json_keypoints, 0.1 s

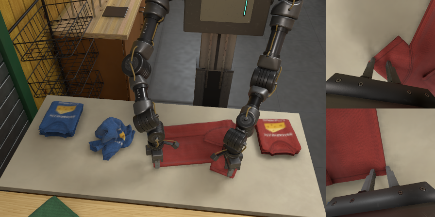R 550 -250 16, 0 0 -100, 97 25 0, 30. L 556 69 17, 0 0 -100, -97 -25 0, 31. Base. Camera 1431 -111 1205, -72 -9 -69, -12 99 0
{"right": {"points": [550.6, -250.2, 135.7, 526.1, -256.2, 15.8, 574.3, -243.9, 15.6]}, "left": {"points": [556.2, 69.1, 136.6, 531.8, 62.9, 16.5, 580.9, 75.8, 16.6]}, "base": [0.0, 0.0, 0.000]}

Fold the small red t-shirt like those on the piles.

{"right": {"points": [550.8, -250.2, 132.5, 526.2, -256.3, 12.6, 574.4, -243.9, 12.4]}, "left": {"points": [556.4, 69.1, 133.3, 531.9, 62.9, 13.2, 581.0, 75.8, 13.3]}}
